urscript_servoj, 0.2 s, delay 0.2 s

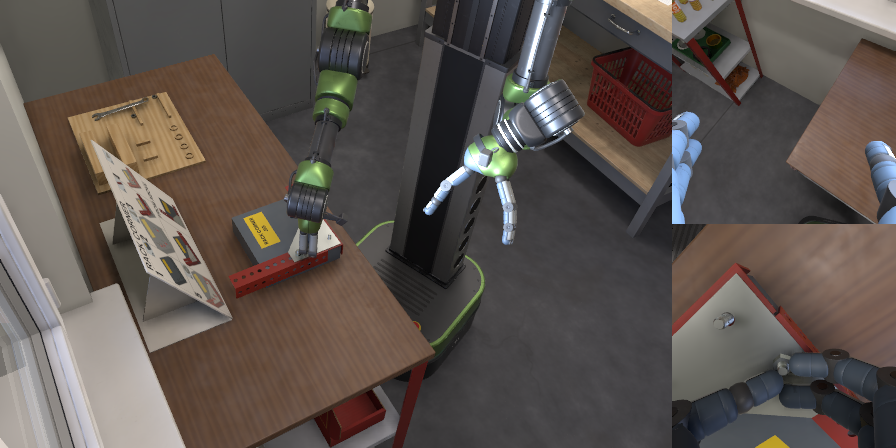R joints -26 34 34 -5 -108 -8, 517 -20 65, 0 0 -100, 83 56 0, 0, tips 0 -9 128, 12 12 130, -12 3 128. L joints 28 3 134 49 -108 80, 512 338 412, 62 16 -77, 12 -99 -11, 126, tips 0 75 145, 12 -74 147, -12 -74 147. Torso joints 817. Base. Camera 1267 600 1229, -54 -39 -74, -63 78 4
servoj([-0.4521, 0.5996, 0.5938, -0.0940, -1.8789, -0.1353]) # right
rq_move(255) # right
set_thumb([0.000, -0.009, 0.128]) # right
set_index([0.012, 0.012, 0.130]) # right
set_middle([-0.012, 0.003, 0.128]) # right
servoj([0.4919, 0.0528, 2.3402, 0.8483, -1.8851, 1.4014]) # left
rq_move(0) # left
set_thumb([0.000, 0.075, 0.145]) # left
set_index([0.012, -0.074, 0.147]) # left
set_middle([-0.012, -0.074, 0.147]) # left
set_torso([0.817])
set_base([0.000, 0.000, 0.0000])

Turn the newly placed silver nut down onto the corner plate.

servoj([-0.4483, 0.6052, 0.5824, -0.0751, -1.8785, -0.1081]) # right
rq_move(227) # right
set_thumb([0.000, -0.016, 0.129]) # right
set_index([0.012, 0.016, 0.130]) # right
set_middle([-0.012, 0.014, 0.130]) # right
